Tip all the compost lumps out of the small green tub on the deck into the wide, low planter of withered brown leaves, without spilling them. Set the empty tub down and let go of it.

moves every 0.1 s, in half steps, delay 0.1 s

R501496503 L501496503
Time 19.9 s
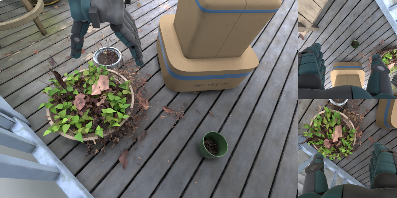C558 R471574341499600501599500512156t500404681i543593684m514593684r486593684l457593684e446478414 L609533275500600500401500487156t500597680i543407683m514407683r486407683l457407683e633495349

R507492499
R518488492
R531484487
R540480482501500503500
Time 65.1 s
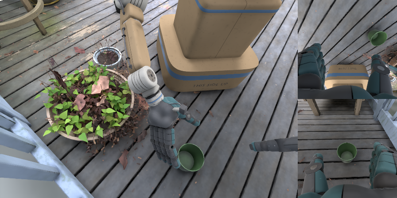C558 R537633293558563449434500425156t500403680i543593683m514593683r486593683l457593683e486565405 L608599282497598520401500487156t500597680i543407683m514407683r486407683l457407683e633547347

hold
hold
hold
hold
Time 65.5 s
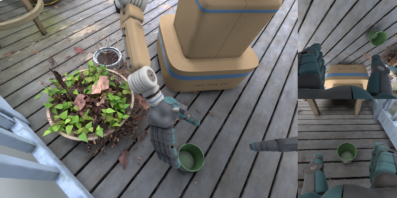C558 R537633293558563449434500425156t500403680i543593683m514593683r486593683l457593683e486565405 L608599282497598520401500487156t500597680i543407683m514407683r486407683l457407683e633547347

hold
hold
hold
hold
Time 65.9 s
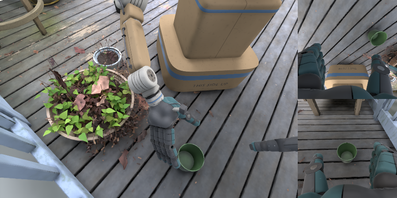C558 R537633293558563449434500425156t500403680i543593683m514593683r486593683l457593683e486565405 L608599282497598520401500487156t500597680i543407683m514407683r486407683l457407683e633547347

hold
hold
hold
hold
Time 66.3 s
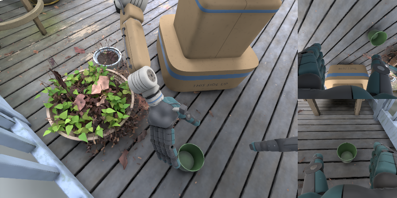C558 R537633293558563449434500425156t500403680i543593683m514593683r486593683l457593683e486565405 L608599282497598520401500487156t500597680i543407683m514407683r486407683l457407683e633547347

hold
hold
hold
hold
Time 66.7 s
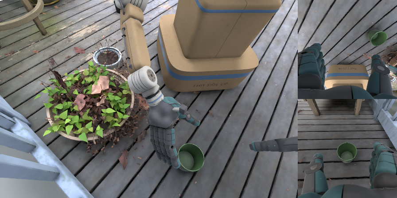C558 R537633293558563449434500425156t500403680i543593683m514593683r486593683l457593683e486565405 L608599282497598520401500487156t500597680i543407683m514407683r486407683l457407683e633547347

hold
hold
hold
hold
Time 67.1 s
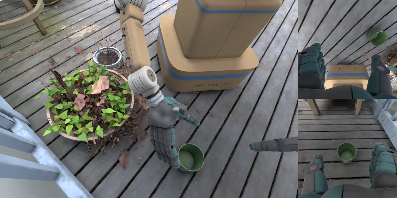C558 R537633293558563449434500425156t500403680i543593683m514593683r486593683l457593683e486565405 L608599282497598520401500487156t500597680i543407683m514407683r486407683l457407683e633547347

hold
hold
hold
hold
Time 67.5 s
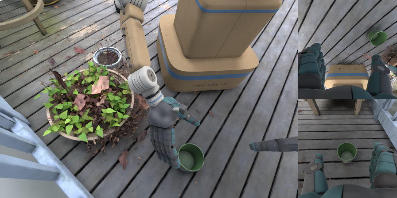C558 R537633293558563449434500425156t500403680i543593683m514593683r486593683l457593683e486565405 L608599282497598520401500487156t500597680i543407683m514407683r486407683l457407683e633547347

hold
hold
hold
hold
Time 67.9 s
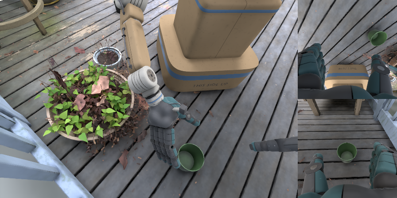C558 R537633293558563449434500425156t500403680i543593683m514593683r486593683l457593683e486565405 L608599282497598520401500487156t500597680i543407683m514407683r486407683l457407683e633547347

hold
hold
hold
hold
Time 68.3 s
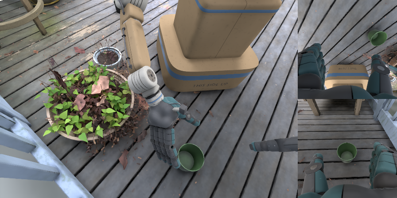C558 R537633293558563449434500425156t500403680i543593683m514593683r486593683l457593683e486565405 L608599282497598520401500487156t500597680i543407683m514407683r486407683l457407683e633547347

hold
hold
hold
hold
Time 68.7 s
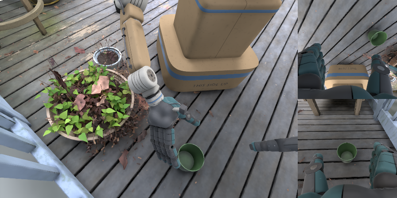C558 R537633293558563449434500425156t500403680i543593683m514593683r486593683l457593683e486565405 L608599282497598520401500487156t500597680i543407683m514407683r486407683l457407683e633547347

hold
hold
hold
hold
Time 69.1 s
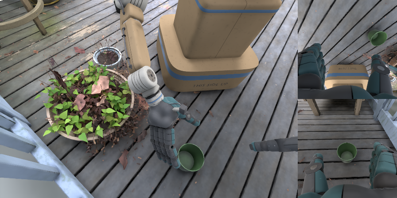C558 R537633293558563449434500425156t500403680i543593683m514593683r486593683l457593683e486565405 L608599282497598520401500487156t500597680i543407683m514407683r486407683l457407683e633547347

hold
hold
hold
hold
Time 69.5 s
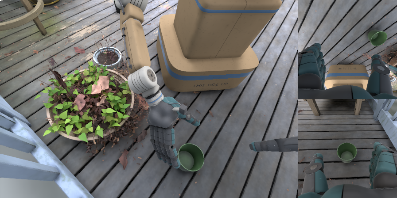C558 R537633293558563449434500425156t500403680i543593683m514593683r486593683l457593683e486565405 L608599282497598520401500487156t500597680i543407683m514407683r486407683l457407683e633547347

hold
hold
hold
hold
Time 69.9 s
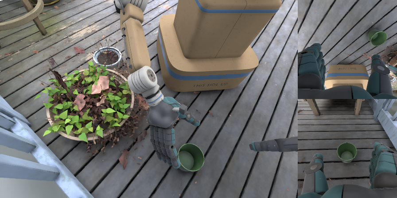C558 R537633293558563449434500425156t500403680i543593683m514593683r486593683l457593683e486565405 L608599282497598520401500487156t500597680i543407683m514407683r486407683l457407683e633547347

hold
hold
hold
hold
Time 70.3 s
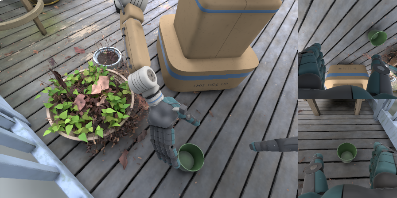C558 R537633293558563449434500425156t500403680i543593683m514593683r486593683l457593683e486565405 L608599282497598520401500487156t500597680i543407683m514407683r486407683l457407683e633547347

hold
hold
hold
hold
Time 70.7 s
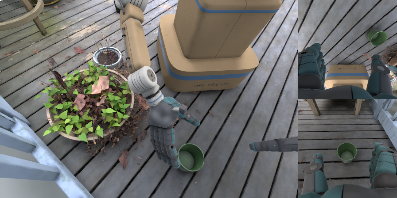C558 R537633293558563449434500425156t500403680i543593683m514593683r486593683l457593683e486565405 L608599282497598520401500487156t500597680i543407683m514407683r486407683l457407683e633547347

hold
hold
hold
hold
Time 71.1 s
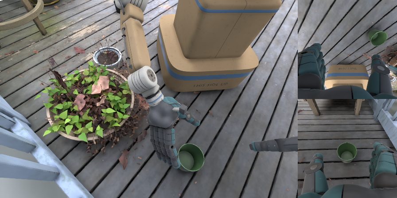C558 R537633293558563449434500425156t500403680i543593683m514593683r486593683l457593683e486565405 L608599282497598520401500487156t500597680i543407683m514407683r486407683l457407683e633547347

hold
hold
hold
hold
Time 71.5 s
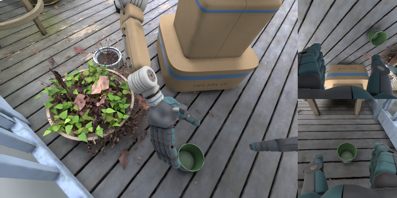C558 R537633293558563449434500425156t500403680i543593683m514593683r486593683l457593683e486565405 L608599282497598520401500487156t500597680i543407683m514407683r486407683l457407683e633547347

hold
hold
hold
hold
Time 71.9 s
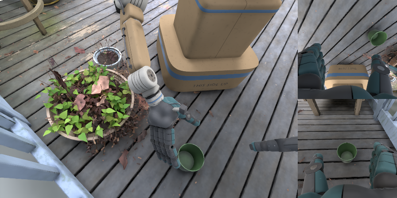C558 R537633293558563449434500425156t500403680i543593683m514593683r486593683l457593683e486565405 L608599282497598520401500487156t500597680i543407683m514407683r486407683l457407683e633547347

hold
hold
hold
hold
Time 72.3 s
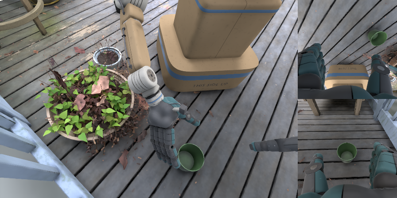C558 R537633293558563449434500425156t500403680i543593683m514593683r486593683l457593683e486565405 L608599282497598520401500487156t500597680i543407683m514407683r486407683l457407683e633547347

hold
hold
hold
hold
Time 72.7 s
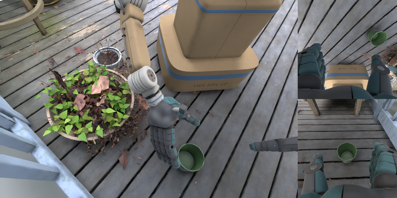C558 R537633293558563449434500425156t500403680i543593683m514593683r486593683l457593683e486565405 L608599282497598520401500487156t500597680i543407683m514407683r486407683l457407683e633547347

hold
hold
hold
hold
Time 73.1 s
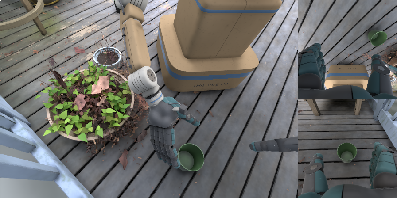C558 R537633293558563449434500425156t500403680i543593683m514593683r486593683l457593683e486565405 L608599282497598520401500487156t500597680i543407683m514407683r486407683l457407683e633547347

hold
hold
hold
hold
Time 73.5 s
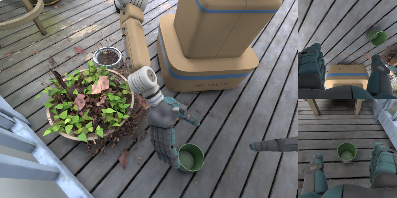C558 R537633293558563449434500425156t500403680i543593683m514593683r486593683l457593683e486565405 L608599282497598520401500487156t500597680i543407683m514407683r486407683l457407683e633547347

hold
hold
hold
hold
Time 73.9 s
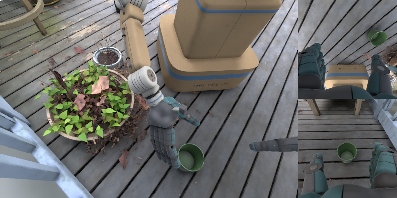C558 R537633293558563449434500425156t500403680i543593683m514593683r486593683l457593683e486565405 L608599282497598520401500487156t500597680i543407683m514407683r486407683l457407683e633547347

hold
R494492500503504503500
R484482502505510509500
R474460507500510515500
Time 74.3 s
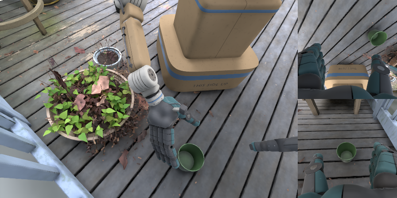C558 R536632293556565449432500426156t500403680i543593683m514593683r486593683l457593683e486565405 L608599282497598520401500487156t500597680i543407683m514407683r486407683l457407683e633547347

R468438511496508520500
R465422518493508523500
R463414528489508526500
R458414535489508528500
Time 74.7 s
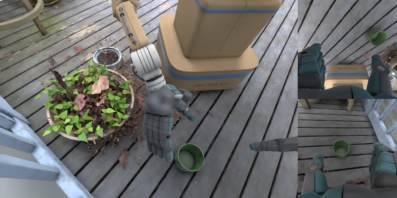C558 R528619296541571443428486431156t500403680i543593683m514593683r486593683l457593683e477558410 L608599282497598520401500487156t500597680i543407683m514407683r486407683l457407683e633547347

R452422539489508528500
R438438542491510529500
R426454539492512529500
R417470535494514530500
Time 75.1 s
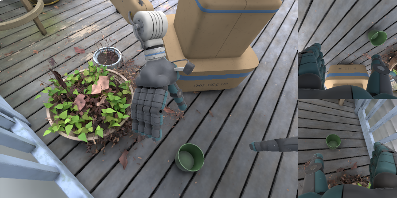C558 R516603304521573435429466438156t500403680i543593683m514593683r486593683l457593683e463542417 L608599282497598520401500487156t500597680i543407683m514407683r486407683l457407683e633547347

R411480528494514530500
R405480526494514530500
R406474524492514531500
R415462528489512532500
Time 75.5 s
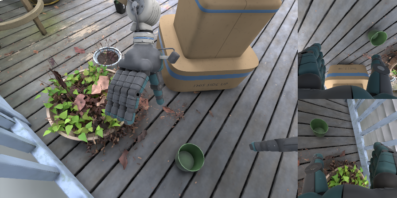C558 R496599310498573431433448447156t500403680i543593683m514593683r486593683l457593683e453524419 L608599282497598520401500487156t500597680i543407683m514407683r486407683l457407683e633547347

R426456534487508531500
R429458542485504531500
R427468548486502529500
R418488549492502525500
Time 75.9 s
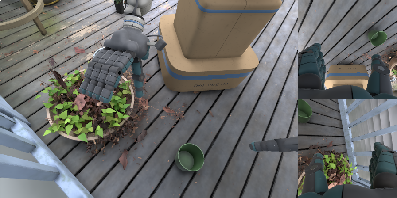C558 R480590318481563425444430456156t500403680i543593683m514593683r486593683l457593683e447505418 L608599282497598520401500487156t500597680i543407683m514407683r486407683l457407683e633547347

R407506544497504523500
R404514541501506520500
R406516540503506519500
R406516540503506519500
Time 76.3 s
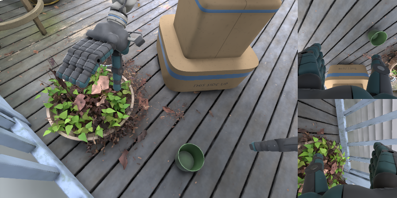C558 R461592327470558424454422458156t500403680i543593683m514593683r486593683l457593683e446492419 L608599282497598520401500487156t500597680i543407683m514407683r486407683l457407683e633547347

R406514540504506517500
R405512541506508517500
R408510540506508517500
R415506539506506517500
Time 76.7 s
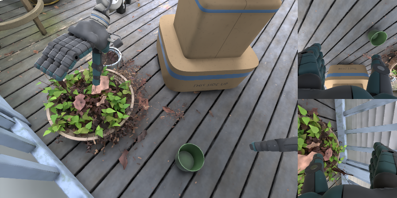C558 R441596335460556428462418457156t500403680i543593683m514593683r486593683l457593683e446488421 L608599282497598520401500487156t500597680i543407683m514407683r486407683l457407683e633547347

R425502536507504516500
R441500528505504513500
R448500526505502515500t500501500
R464500520
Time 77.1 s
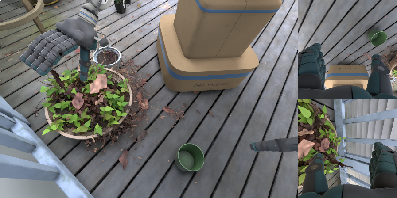C558 R429597340455556431463418457156t500405681i543593683m514593683r486593683l457593683e446485420 L608599282497598520401500487156t500597680i543407683m514407683r486407683l457407683e633547347

R481498510503498514500
Rt500496499
hold
R497496503t500496498
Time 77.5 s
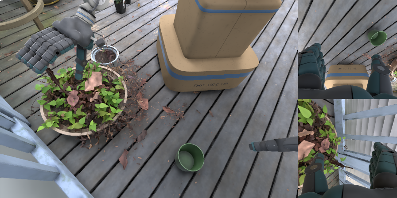C558 R425598342453555431466417456156t500406681i543593683m514593683r486593683l457593683e446486421 L608599282497598520401500487156t500597680i543407683m514407683r486407683l457407683e633547347

Rt500496498
hold
Rt500495497
hold
